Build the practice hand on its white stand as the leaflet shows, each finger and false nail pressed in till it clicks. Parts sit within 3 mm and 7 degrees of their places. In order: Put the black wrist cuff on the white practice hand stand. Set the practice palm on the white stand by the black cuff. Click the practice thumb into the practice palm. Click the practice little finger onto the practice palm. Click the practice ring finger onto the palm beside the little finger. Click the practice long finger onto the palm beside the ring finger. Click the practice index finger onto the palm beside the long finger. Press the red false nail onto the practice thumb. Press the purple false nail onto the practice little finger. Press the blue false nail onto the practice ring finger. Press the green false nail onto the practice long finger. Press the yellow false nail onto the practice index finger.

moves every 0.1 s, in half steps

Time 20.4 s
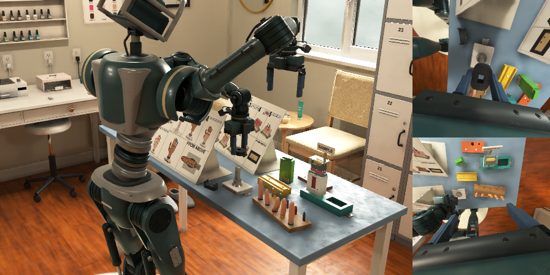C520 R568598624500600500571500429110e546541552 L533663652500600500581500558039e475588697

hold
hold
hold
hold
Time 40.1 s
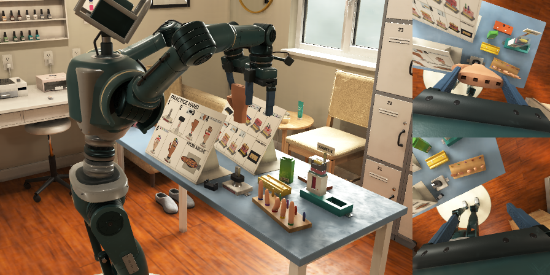C520 R541598575500600501540501408110e494541516 L534605652522597511559496419090e468560699

L498596500500500502500
L496614500
L496616500
L496604500
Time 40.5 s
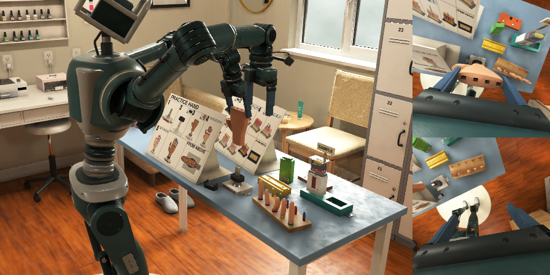C520 R541598575500600501540501408110e494541516 L533625652522597511559496419090e470571701

L498586500
L498562500
L498542500500502502500
L500520500
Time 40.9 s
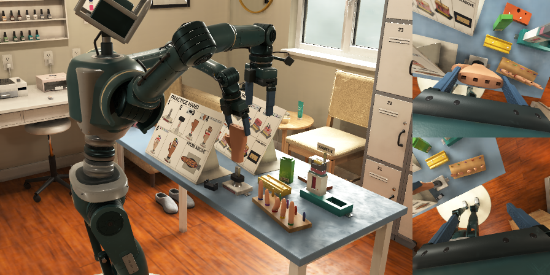C520 R541598575500600501540501408110e494541516 L533643652521597511558497419090e472578702

L500506500500500500500
hold
hold
hold
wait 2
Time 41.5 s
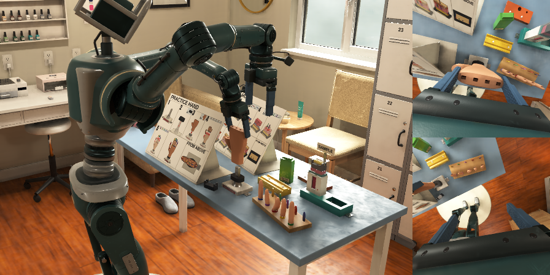C520 R541598575500600501540501408110e494541516 L533644652521597511558497419090e472579702

L498496502
hold
hold
hold
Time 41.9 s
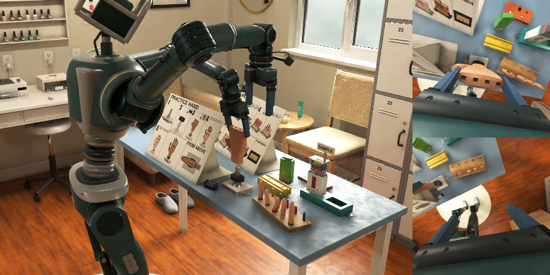C520 R541598575500600501540501408110e494541516 L533644653521597511558497419090e472578702

L504510500
L506520501
L504520500
L502512500
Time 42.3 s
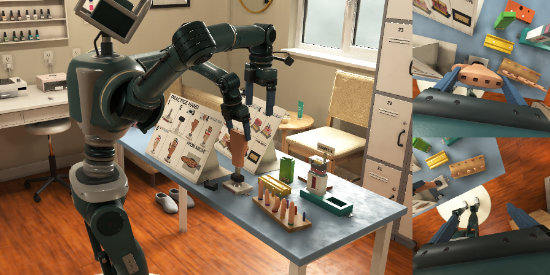C520 R541598575500600501540501408110e494541516 L534648653521597511558497419090e472580702

L500510500
L500512500
L500512500
L500510500
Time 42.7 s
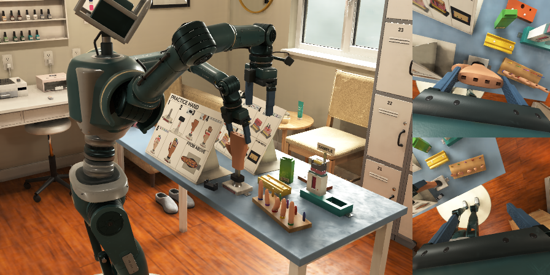C520 R541598575500600501540501408110e494541516 L534651653521597511558496419090e473582702

L500506500500500500500
hold
hold
hold
L498508500
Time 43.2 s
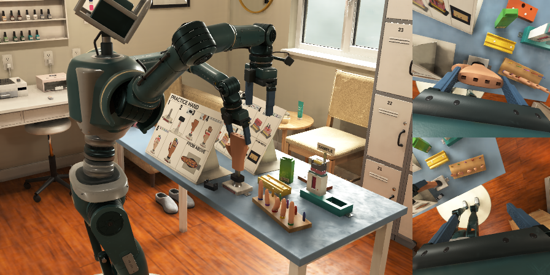C520 R541598575500600501540501408110e494541516 L534651653521597511558496419090e473582701

L498516500
L500524500
L500526500
L500524500
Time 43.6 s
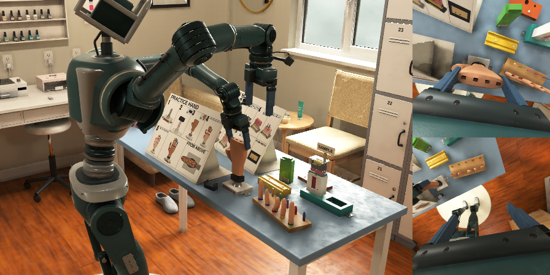C520 R541598575500600501540501408110e494541516 L534657653521597511558496419090e473585701

L500520500500500500520
hold
hold
L498500500
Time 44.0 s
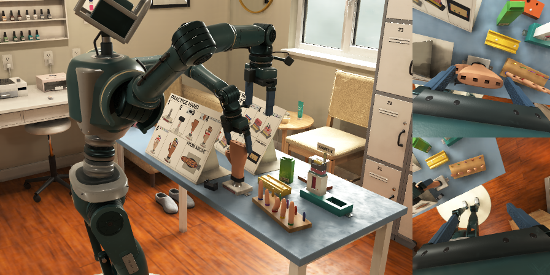C520 R541598575500600501540501408110e494541516 L534659653521597511558496419110e473587701

L498498500
L500482500
L500460500
L488432499498500502500
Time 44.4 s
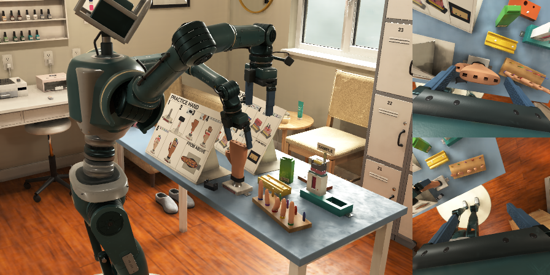C520 R541598575500600501540501408110e494541516 L534653653521597511558496419110e473584701

L474414499497500506500e482448518
L450408501495500512500e475446526
L430408501492500515500e471450529
L420412500492500517500
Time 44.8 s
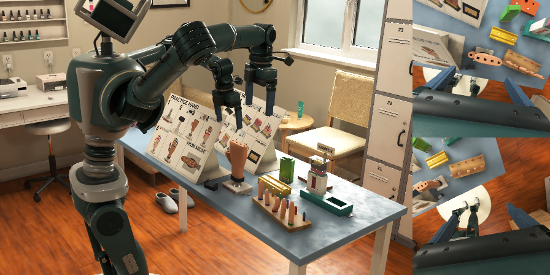C520 R541598575500600501540501408110e494541516 L522633653513599506559497419110e468573707

L420416500492500517500
L430428501492500517500
L442440500492500515500
L458456500495500512500
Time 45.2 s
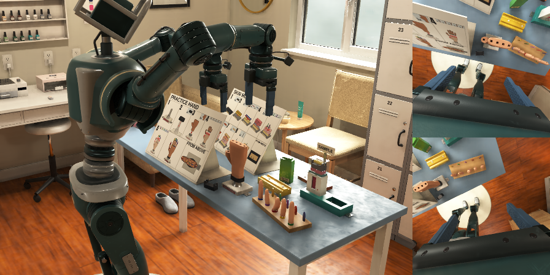C520 R541598575500600501540501408110e494541516 L508618653503600501558499419110e461567712

L470470499497498508500
L484484500
L496496502500500502500
L500500500
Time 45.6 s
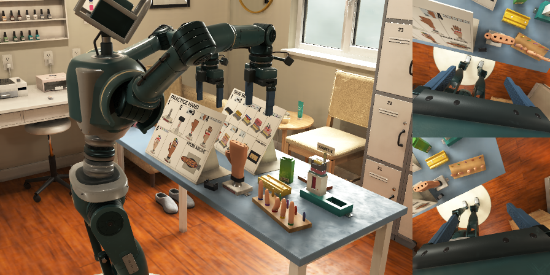C520 R541598575500600501540501408110e494541516 L505615653500600500559500419110e460565713

hold
hold
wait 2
R500500502504502500500
R498498504510506501500
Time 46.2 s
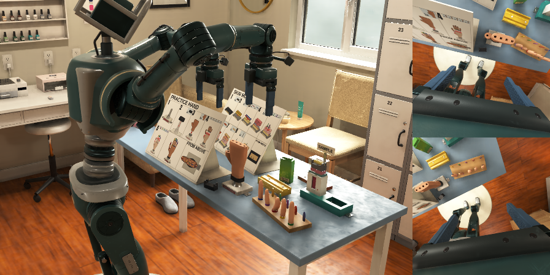C520 R541598575500600503539503408110e494541516 L505615653500600500559500419110e460565713

R495498506516510504500e490506485
R495496510522514504500
R495492514530518505500e483512472
R494490517537522508500e479516466
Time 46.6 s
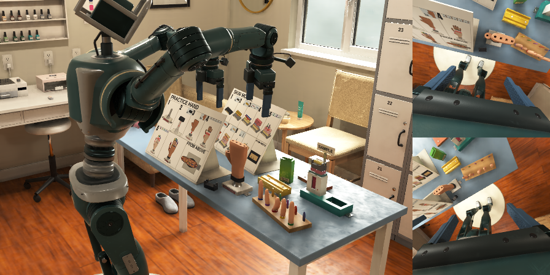C520 R540597578497598521527521406110e492543511 L505615653500600500559500419110e460565713

R494484521543526511500e478524462
R497476526551528513500e478532458
R501466530557532516500e476538455
R505456533562536521500e477546453
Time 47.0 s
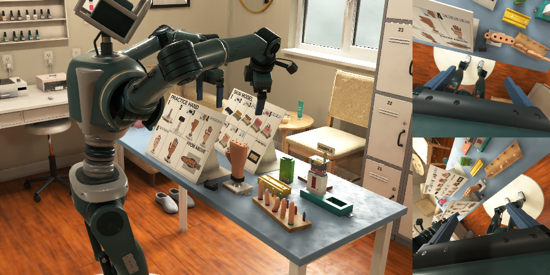C520 R540591584497581558503558419110e487550502 L505615653500600500559500419110e460565713

R509444531568538523500e479554454
R515432528574538528500e480562456
R522424524577538534500e486570460
R531418515582538543500e492578465
